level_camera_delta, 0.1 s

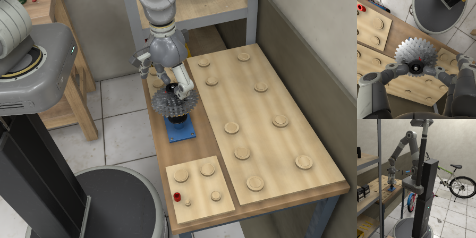R -83 606 688, 0 100 0, -58 0 82, 32, tips 0 -30 158, 30 103 172, 0 26 160, -30 104 172. Base. Camera 1567, -8 73 68, 99 11 0

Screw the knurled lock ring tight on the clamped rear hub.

R501500500500553500485t500507497i500494504m500490496r500492504 B500500500
